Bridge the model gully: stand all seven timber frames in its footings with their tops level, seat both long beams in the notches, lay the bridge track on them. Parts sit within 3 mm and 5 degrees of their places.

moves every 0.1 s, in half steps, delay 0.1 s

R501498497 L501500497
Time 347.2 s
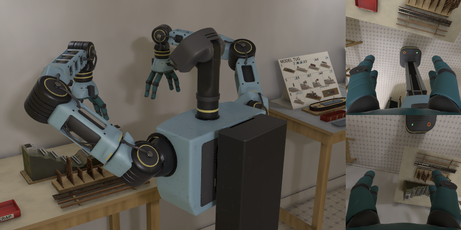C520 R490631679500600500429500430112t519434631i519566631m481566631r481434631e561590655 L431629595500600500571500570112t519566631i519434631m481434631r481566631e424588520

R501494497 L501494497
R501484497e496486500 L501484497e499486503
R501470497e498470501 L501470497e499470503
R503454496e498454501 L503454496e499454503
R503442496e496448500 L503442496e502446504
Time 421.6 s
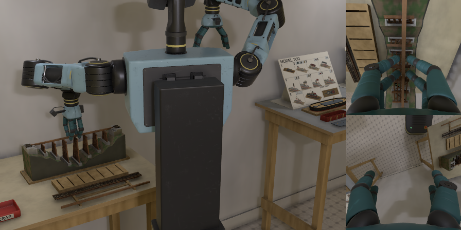C520 R539596728500600500403500477112t519434631i519566631m481566631r481434631e588556670 L396685699500600500446500584012t518514631i519485631m481486631r481514631e385601629

L501486497
L501474497
L501462497
L502460499
L502470499
hold
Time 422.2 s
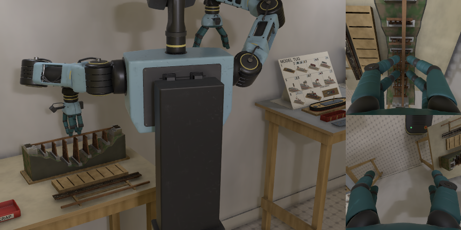C520 R539596728500600500403500477112t519434631i519566631m481566631r481434631e588556670 L396678699500600500446500584012t518514631i519485631m481486631r481514631e384599627

L501496497
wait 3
Lt500501500r500501500
Lt500508502i500493502m500493502r500508502
Lt500524505i500476505m500476505r500524505
Lt500537503i500459503m500459503r500540503
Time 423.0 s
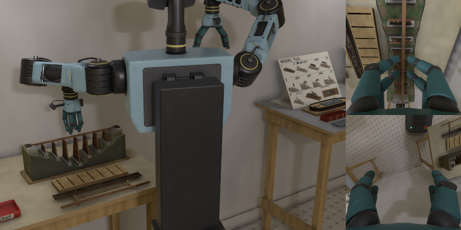C520 R539596728500600500403500477112t519434631i519566631m481566631r481434631e588556670 L396678699500600500446500584021t518519632i519482632m481482632r481518632e384598627

Lt500541498i500457498m500457498r500543498
Lt500529495i500469495m500469495r500531495
hold
Lm500493498
hold
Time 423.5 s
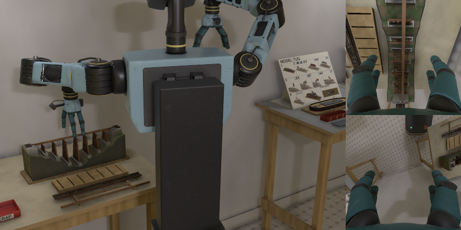C520 R539596728500600500403500477112t519434631i519566631m481566631r481434631e588556670 L396678699500600500446500584112t518566631i519435632m481435631r481565631e384599627

L502498495t500494500i500505499m500506500r500495500
L511496481t500488500i500511500m500512500r500488500
L524494463t500488500i500511500m500511500r500488500
L539500438t500489500i500511500m500511500r500489500
L551508419t500488499i500510500m500511500r500489500
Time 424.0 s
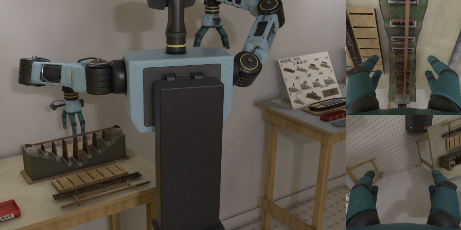C520 R539596728500600500403500477112t519434631i519566631m481566631r481434631e588556670 L399677695500600500446500584090t518552631i519446632m481447632r481553631e382598623

L559516404t500488493i500510498m500511497r500489495e478498446
L565522397t500487487i500510493m500510492r500489491e481500447
L568526395t500485483i500512487m500514485r500484484e483498453
L568528395t500487486i500516483m500515483r500485484
L568528395t500490490i500513485m500512486r500488487
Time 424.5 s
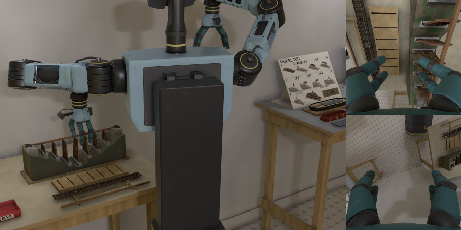C520 R539596728500600500403500477112t519434631i519566631m481566631r481434631e587556670 L411681676499600501446499584053t519531616i519462623m481464622r481535620e378598612

L567530396t500491495i500510489m500509490r500492491
L566532394t500490498i500508494m500508495r500492495
L567534396t500495500i500509497m500509498r500491498
L567534396t500495500i500510498m500509499r500496499
L568534397i500506499m500506499r500495500
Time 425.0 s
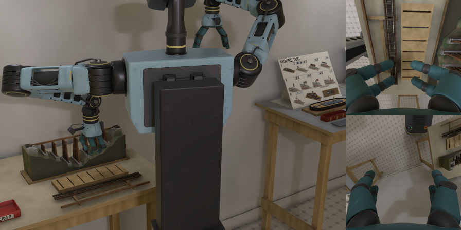C520 R539596728500600500403500477112t519434631i519566631m481566631r481434631e587556670 L426688653499600500446499584024t518518609i519478610m481479610r481520609e376601604

L563536402t500499499i500501499m500501499r500499499
L558536409t500498499i500503498m500503498r500495498e504524504
L543536430t500499500i500502500m500502500r500497500e504518513
L532534451t500499499i500502499m500502499r500498499e504516518
L516534474t500497498i500504498m500504498r500497498
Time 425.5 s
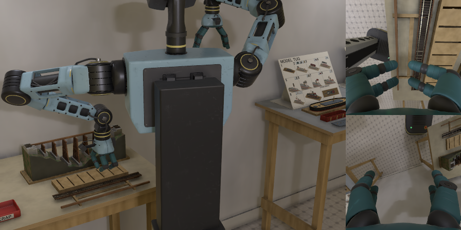C520 R539596728500600500403500477112t519434631i519566631m481566631r481434631e587556670 L438697634500600500446500584015t518515608i519484608m481484608r481516608e377606605

L507532488t500500501i500500501m500500501r500500501
L502526495
L501516497i500499502
hold
Lt500501500
